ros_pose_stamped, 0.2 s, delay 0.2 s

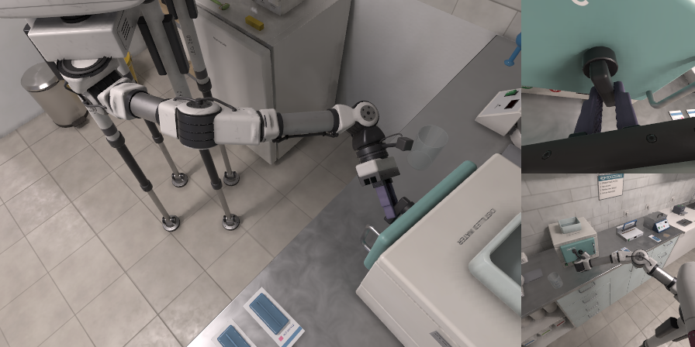R 571 703 142, 87 27 -42, 49 -62 62, 16. Camera 908 463 863, -53 -6 -85, -1 100 -7
pose: {position: {x: 0.5715, y: 0.7033, z: 0.1422}, orientation: {x: 0.729, y: 0.422, z: 0.525, w: 0.119}}
gripper: {position: 0.0158}

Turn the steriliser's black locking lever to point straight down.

pose: {position: {x: 0.5724, y: 0.7137, z: 0.1374}, orientation: {x: 0.785, y: 0.367, z: 0.500, w: -0.016}}
gripper: {position: 0.0002}
